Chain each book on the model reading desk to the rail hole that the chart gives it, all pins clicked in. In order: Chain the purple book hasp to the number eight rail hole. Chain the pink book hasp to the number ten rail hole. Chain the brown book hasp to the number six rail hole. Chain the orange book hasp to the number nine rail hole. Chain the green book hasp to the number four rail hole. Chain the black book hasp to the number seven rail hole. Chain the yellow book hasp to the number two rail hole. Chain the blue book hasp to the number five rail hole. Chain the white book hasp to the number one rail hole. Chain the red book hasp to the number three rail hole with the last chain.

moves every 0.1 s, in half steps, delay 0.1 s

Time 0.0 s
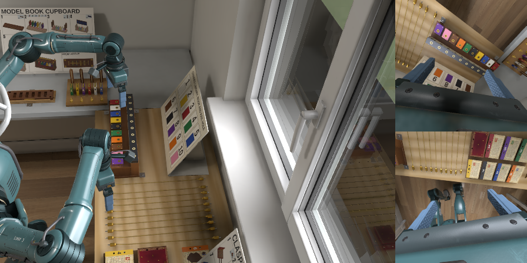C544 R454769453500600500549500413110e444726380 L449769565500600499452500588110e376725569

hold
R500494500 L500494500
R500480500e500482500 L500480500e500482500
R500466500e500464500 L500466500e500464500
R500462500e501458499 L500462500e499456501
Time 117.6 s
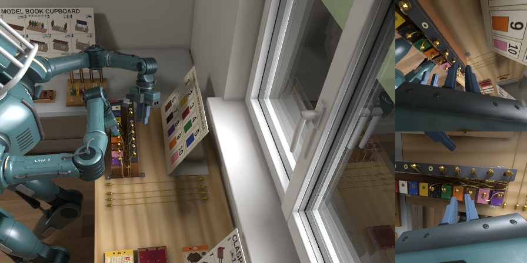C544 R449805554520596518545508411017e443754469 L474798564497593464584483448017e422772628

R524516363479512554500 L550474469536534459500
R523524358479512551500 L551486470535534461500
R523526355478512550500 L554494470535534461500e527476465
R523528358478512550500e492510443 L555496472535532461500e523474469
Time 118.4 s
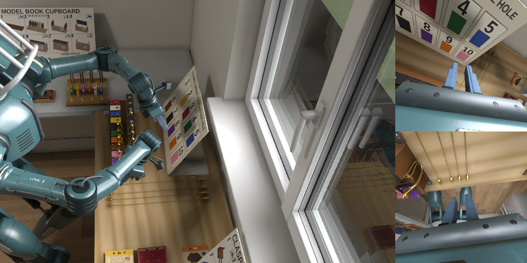C544 R458815499449585492523505403017e441760444 L496791551544590505535487407017e436761611

R496578490487506528500 L537498478523522474500
R496552498491504516500 L525496486514514482500
R497528500495502507500 L510502493506508492500
L503500497502502496500
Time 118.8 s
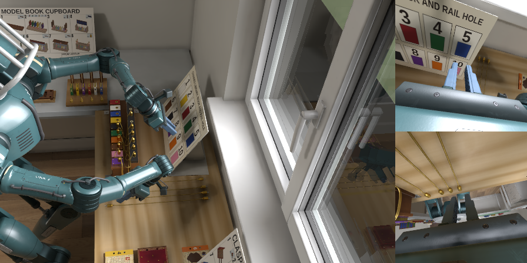C544 R457830494431571488517500401017e442769453 L504790547562578510517499402017e438760607

hold
L499500501500500500500
hold
hold
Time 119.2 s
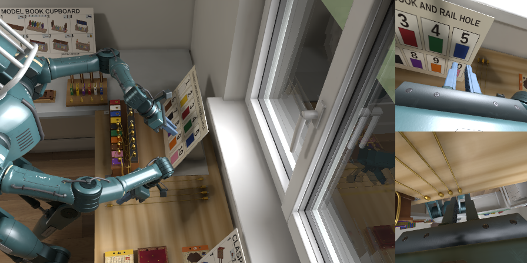C544 R457831494430571488517500401017e442770454 L505790546563577510516499401017e438760607

R496504498
R492510500
R485518498
R478522496
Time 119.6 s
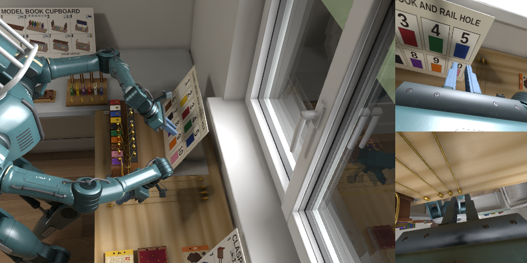C544 R457832494430571488517500401017e442770453 L505790546563577510516499401017e438760607

R476524494
R476524497
R482520498
R487512498
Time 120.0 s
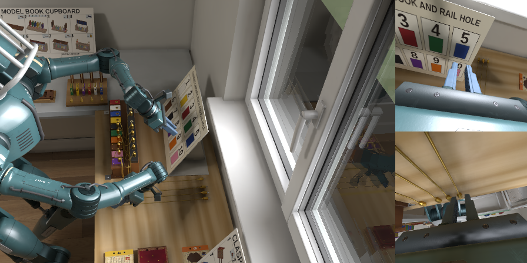C544 R452837494430571488517500401017e441773450 L505790546563577510516499401017e437760607

R494504500
R499502501500500500483
hold
R500500500
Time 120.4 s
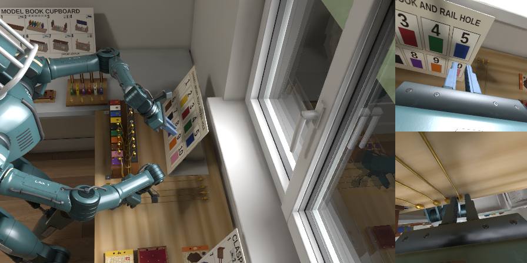C544 R450838493430571488517500401017e440774449 L505790546563577510516499401017e438760607

hold
hold
R500494500
R499486499502498496500
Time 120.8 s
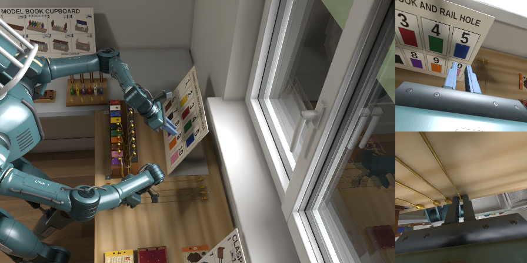C544 R450838493430571488517500401010e440774449 L505790546563577510516499401017e438760607

R493476498505494485500
R488468495510490472500 L500500497
R481464493515486457500 L499508484
R475464493518482446500 L502516469
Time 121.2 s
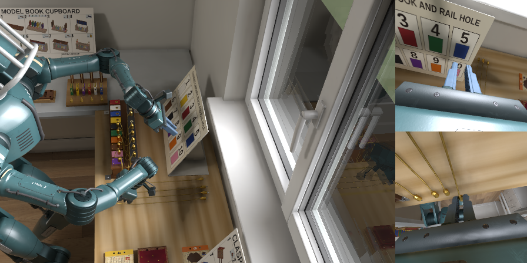C544 R448833493442581488523502403010e440769442 L505791546563577510516499401017e438760607

R471462494522480440500 L503532441500500497500
R469460496523478436500 L505544415
R470458497522478437500e463452429 L505554398502500496500
R473458497521478443500 L507556391500500494500
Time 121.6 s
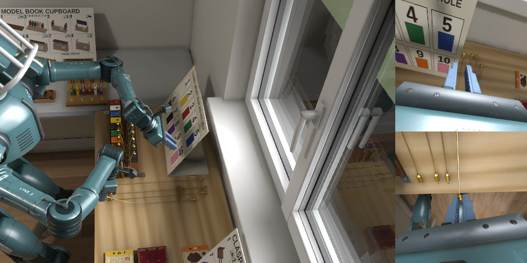C544 R442825492486599497538503408010e434758424 L505798532564576510516499401017e441763597

R477468499517482456500 L506558390500500494500
R483478499511488471500 L506560393500500494500
R493488501505494485500 L506564405502500493500
L507570424502500490500
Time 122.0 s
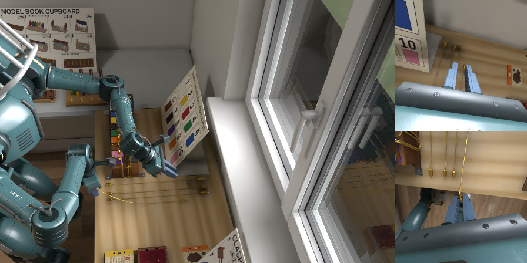C544 R438818492514599508549500413010e428752414 L507811509567573511516500401017e444769576

L505580458501500486500
L503586492501500483500
L502574509502500485500
L501552510502500490500
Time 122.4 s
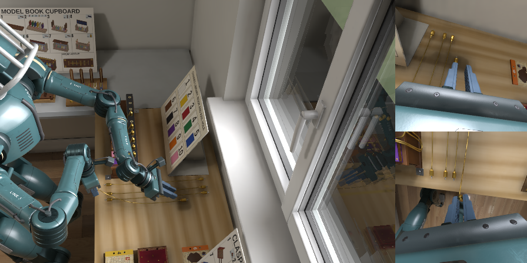C544 R438818492515598509549500413010e427752413 L508827502574566513517500401017e441778564

L500526506500500494500
hold
hold
hold
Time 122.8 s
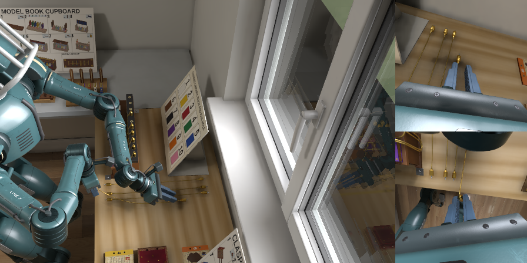C544 R438818492515598509549500413010e427752413 L508832503576563513517500401017e440782564

hold
L505502503
L512506505
L522514510500498500500
L526520511
L528522510501498499500
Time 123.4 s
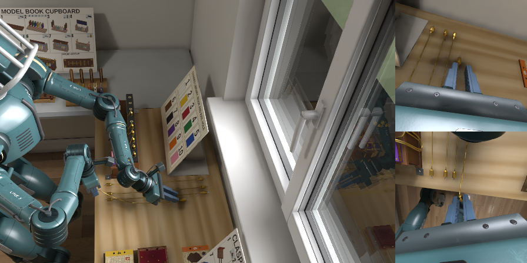C544 R438818492515599508549500413010e427752413 L510834504576563513518500402017e440782564

L526522508
L521518505
L513512502
hold
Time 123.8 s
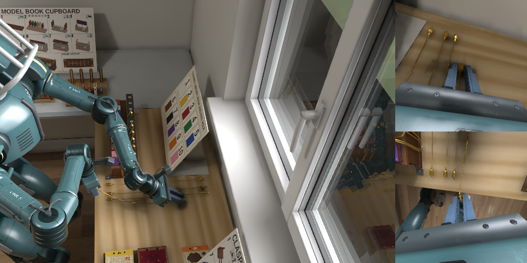C544 R438818492515599508549500413010e427752413 L516838506577563515519500402017e439784561

L501502501500500500483
L501500501
hold
hold
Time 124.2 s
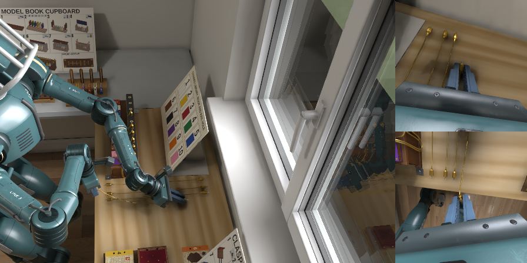C544 R438818492515598509549500413010e427752413 L516839506577563514518500402010e439784561

L500498500
R500490500 L497492500
R500476500501500499500 L493480501499498501500
R501456501503498495500 L484458512494492508500
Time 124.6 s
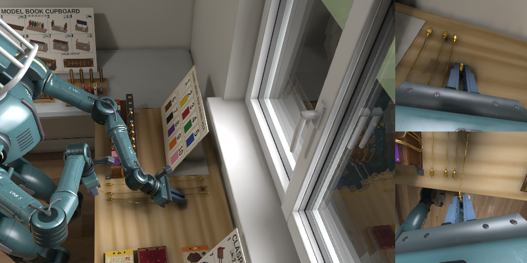C544 R438817492515598509549500413010e427752413 L516838506576563514519500402010e439784561

R504438504505498493500 L476434524485484516500
R503428506505498493500 L471408540478476523500
R503424506505498493500 L465392548470468530500e517450560
R503422506505498493500 L462384553467464532500e514446557
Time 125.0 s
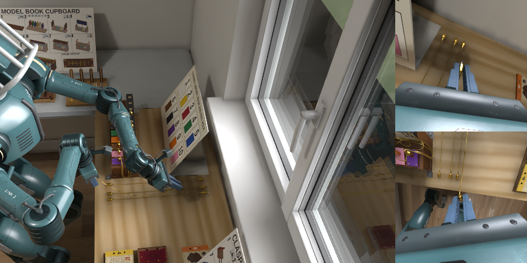C544 R439804493520597512550500414010e425746412 L511822512566574515532491406010e442778569

R504424504505498493500 L459384556466464534500
R507430507503498492500e490462501 L457388560466464534500
R509438516503496492500e495464507 L453396564467464532500
R515454529505496493500 L443420578468466534500e494478568
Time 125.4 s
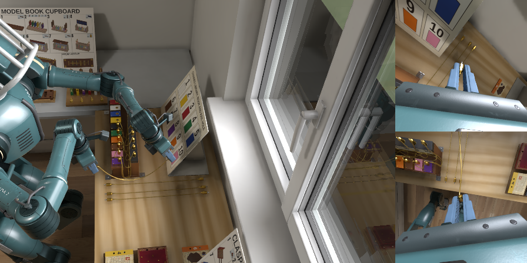C544 R440788494525596515552500414010e423739411 L502798524544590509558479421010e444768581

R525472542505498493500 L434448591470466532500e482470600
R531486553505498493500 L426468604470468530500e466462627
R531494558506498492500 L419478610470468530500e449464637
R531498558506498492500 L418484612470468532500e435480631
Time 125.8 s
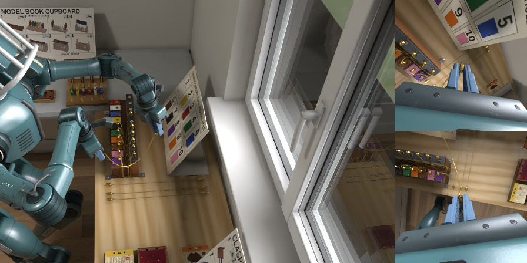C544 R446782504529594519554500416010e426734417 L488788543524597496579478442010e440762601

R534496558506498492500 L416486610470468532500
R534496558506498492500 L418484612470470532500
R534496558505498490500 L419484610470470530500
R531496555503498492500 L422484608472470528500
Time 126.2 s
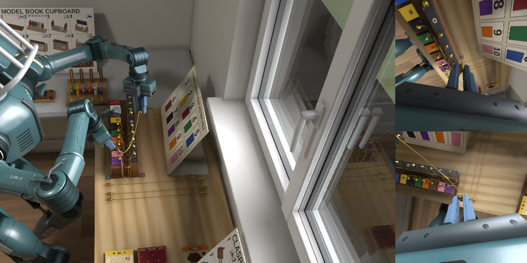C544 R452782516534591523555500416010e432734427 L471784566505597477593487466010e425761627

R528494553505498493500 L427484598474472528500
R522496539 L445486574480480523500
R514498525503498497500 L465492548486486515500
R509500510 L482498525
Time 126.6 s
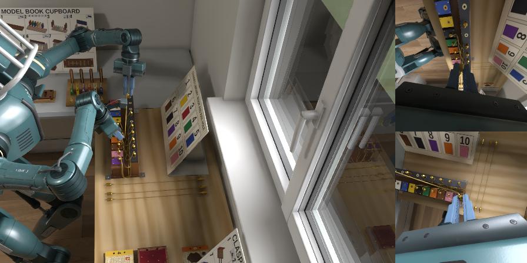C544 R458781526538589525556500417010e436734436 L457781584495592462599498484010e405762642

R503500503501500499500
hold
hold
hold
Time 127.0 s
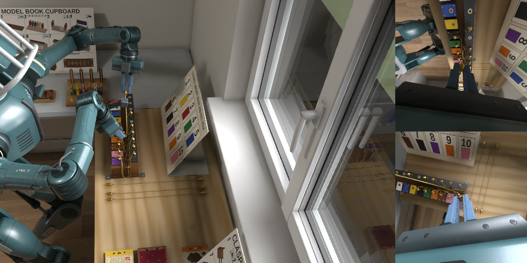C544 R459781527539588526556500417010e436734437 L456781586494592460599500486010e402762644

hold
hold
hold
hold
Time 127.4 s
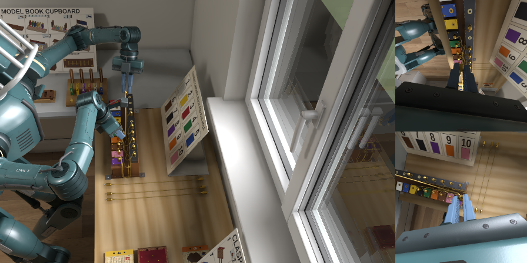C544 R459781527538588526556500417010e436734437 L456781586494592460599500486010e402762644

hold
hold
hold
hold
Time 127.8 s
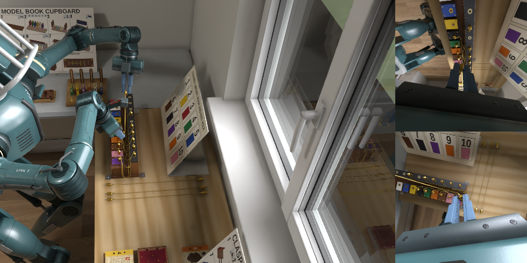C544 R459781527538588526556500417010e436734437 L456781586494592460599500486010e402762644

B499503500
B498510500
B497518500
L500500503 B496525500
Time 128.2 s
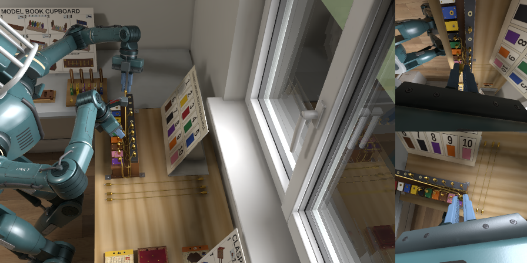C544 R458781529538588527556500417010e436734439 L455781588494592460599500486010e401762646

B495529500
B495529500
B495526500
B496520500
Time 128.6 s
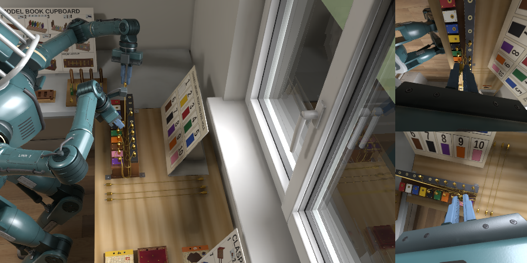C544 R456781541538589526556500417010e434734450 L453781600494591460599500486010e400762657

B498511500
hold
hold
hold
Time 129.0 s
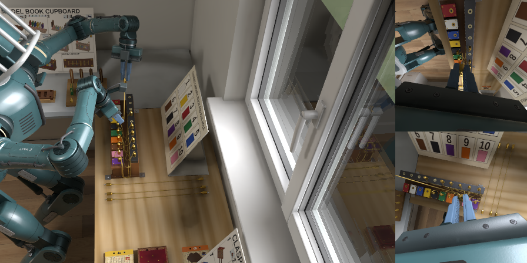C544 R456781545538589526556500417010e433734456 L453781605494591460599500486010e398762663

hold
hold
hold
hold
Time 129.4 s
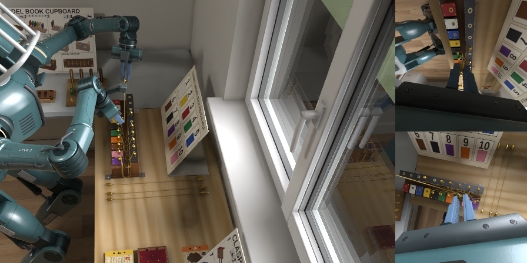C544 R456781545538588526556500417010e433734456 L453781604494592460599500486010e399762662

hold
R500514508501500499500 L498518504494500500500
R499532517502500496500 L498540510489500502500
R498560531503500495500 L496572520477500504500
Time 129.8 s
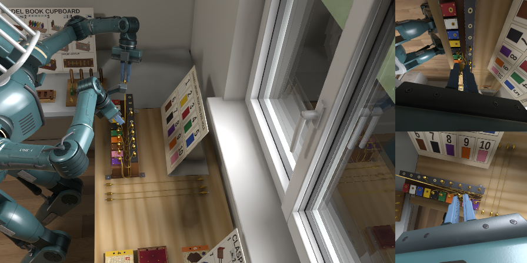C544 R455783546539588527556500417010e433735456 L452783605494590458599500486010e398762663

R498578545506500492500 L496596525470500505500
R495580569509500486500 L500598527471498504500
R492570590512500481500 L506584524477498502500
R490554611515500475500 L513560521487500501500
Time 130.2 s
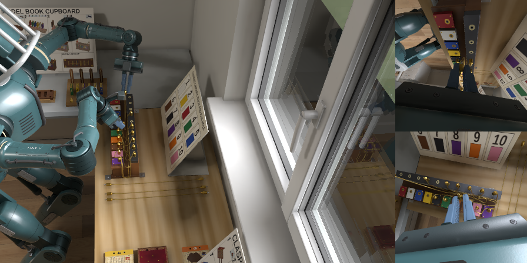C544 R455798558546583531556500417010e437742465 L452802610492580441599500486010e387766666

R486540622517500474500 L519538515493500501500
R483534615515500478500 L518520511
R478536598512500486500 L511510506
R474536569
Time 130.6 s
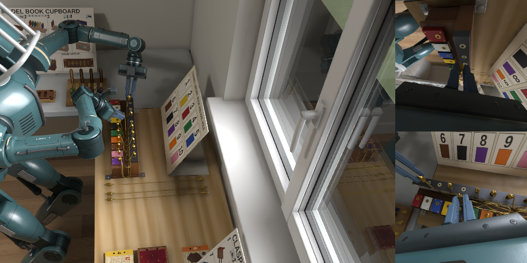C544 R451807582558571539556500417010e439750487 L455809613491577437599500486010e388769666

R469534544 L503500500
R475526520
R481516506
R490508501
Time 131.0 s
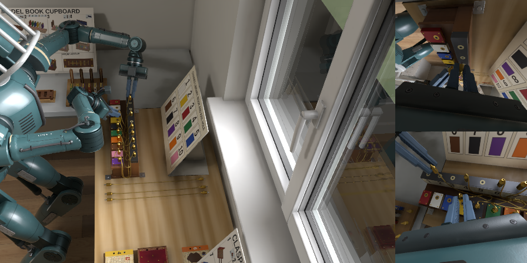C544 R446814590559570540556500417010e437755499 L456809613491577437599500486010e388769666

hold
hold
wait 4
R500506497 L500508500
R500514497 L500514500
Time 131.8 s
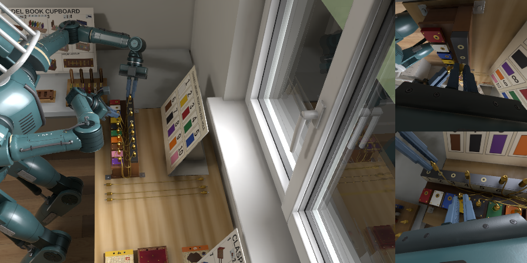C544 R445815590559570540556500417010e437756500 L456809613491577437599500486010e388769666

R499516499 L500514500
R500512500 L500512500
R500512500 L500512500
R500516500499500499500 L500516500
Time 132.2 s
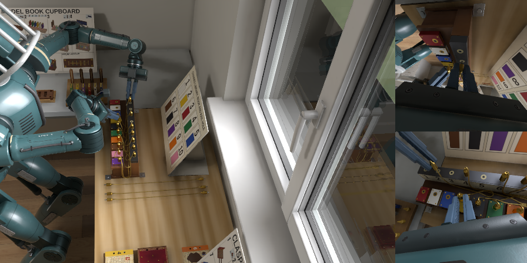C544 R445817589559570541556501417010e437757500 L456812613491577437599500486010e388770666

R500520500 L500520500
R500524500 L500524500
R501522499 L500522500
R503518500
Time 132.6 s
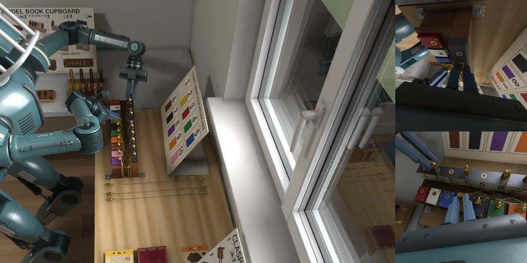C544 R445819590560569541556500417010e437758501 L456814613492577437599499486010e388771666

hold
hold
R501508499 L500508500
R501504499498500504510 L499504501503500500510
R501502499498500504507 L499502501503500500507
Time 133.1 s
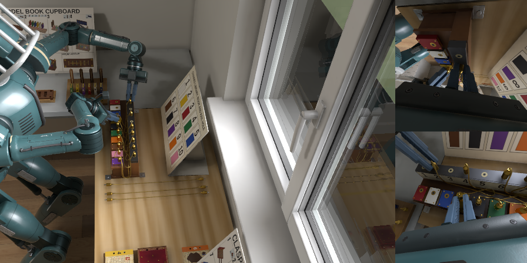C544 R445820590560569541557500418010e437759500 L456814613492577437599500487010e388771666

hold
hold
R499498501
R496492498 L501492504
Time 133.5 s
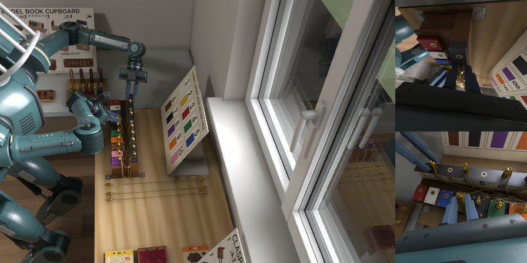C544 R445820589559570540557500417017e437759500 L456815613492578438599500486017e388771666

R492482491e502498493 L503480506
R491466475497502508500 L508462503506504495500
R495454459492504518500 L517450492512512489500
R506444432485508535500 L529440469521522478500
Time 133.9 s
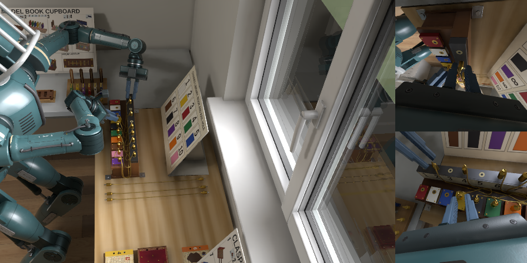C544 R444816587557572539556501417017e438757498 L456811614492579439599499485017e389770666

R516440410479512548500 L540436445530530470500e565492474
R521438395477514558500 L548434430537536464500e586484461
R522442389475514562500 L551434425539538462500
R520458382477512561500 L554438425539538462500
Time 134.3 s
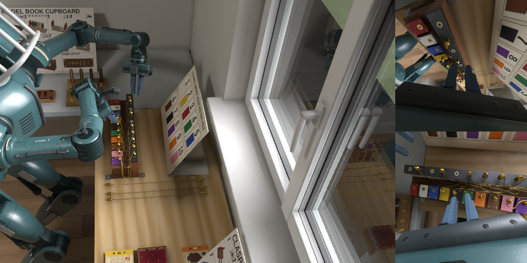C544 R446804570535590525548506412017e440749483 L464797604498590457592485464017e401768660

R521474376479512557500 L553446428539538462500
R521496368479510551500 L553466428536536465500
R523508364479510548500 L552486429532532466500
R523514361479510548500 L552502432530530468500
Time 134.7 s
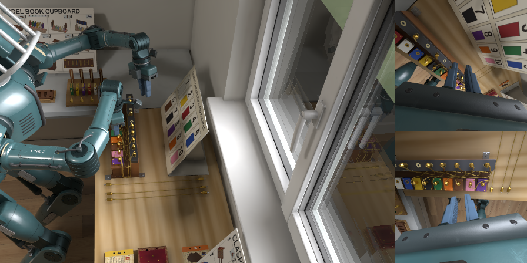C544 R451798544497600509537509408017e439749466 L476786589515597482572477435017e420763647

R523516361479510548500 L552508435531530469500
R523522367480510547500e488492460 L552510435530530470500
R519530378480510547500e490470477 L553510433530530470500
R515552409482510540500e499494499 L552510432529530469500
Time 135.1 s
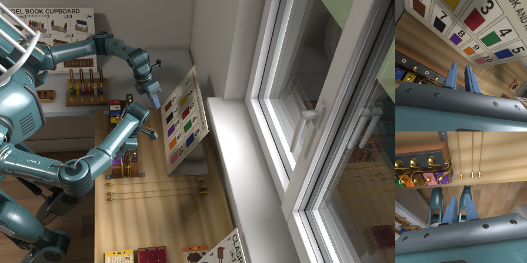C544 R455801516463593496527507404017e436752454 L487788574534594498551480416017e430761634

R507580442484510536500e509534522 L552510432529530469500
R502606472486508532500 L550510436528528472500e526490445
R498612489487506528500 L546508440525526474500
R496590498490504519500 L535502452519520480500
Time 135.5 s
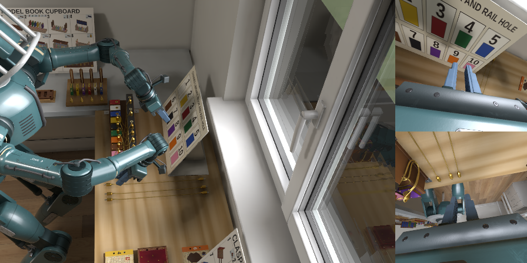C544 R457817501438578490519503402017e437756457 L498790560554584508528492404017e436759621

R497562500494502511500 L523504469512514486500
R500530500 L511500485506508492500
hold
R500500500500500500500
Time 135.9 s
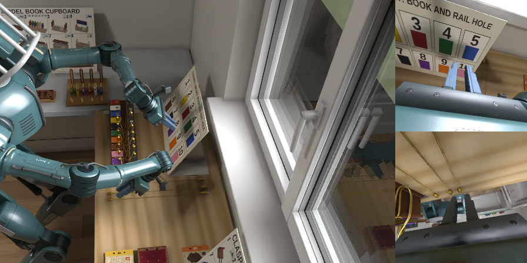C544 R456831501431571488517500401017e438767465 L503790553563577510516500401017e439758615

hold
hold
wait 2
R496506501
R492510500
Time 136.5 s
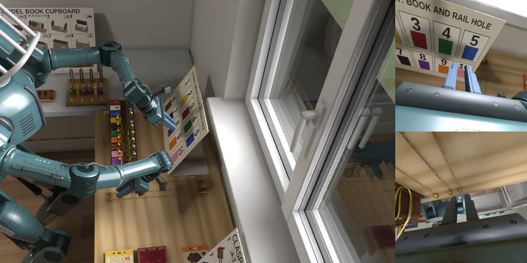C544 R456831501430571488517500401017e438767465 L503790553564576510516500401017e438758615

R482518498
R478524496
R475528496
R476526497
